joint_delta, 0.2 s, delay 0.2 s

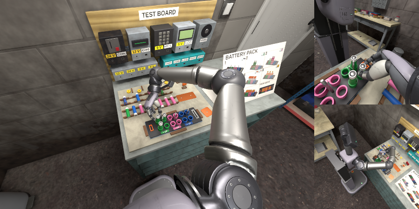R joints 109 47 55 87 -29 -92 -65, 381 -156 920, -59 -16 -79, -25 97 -1, 11, tips 13 22 105, 13 56 105, 6 36 60, -8 34 54. Torso joints 720. Base. Head -25 52. Camera 119 -34 1386, 56 -26 -79, -42 -91 0

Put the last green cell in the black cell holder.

R526473518467519512524494t500505499i500495499m500501501r500500499 B500500500
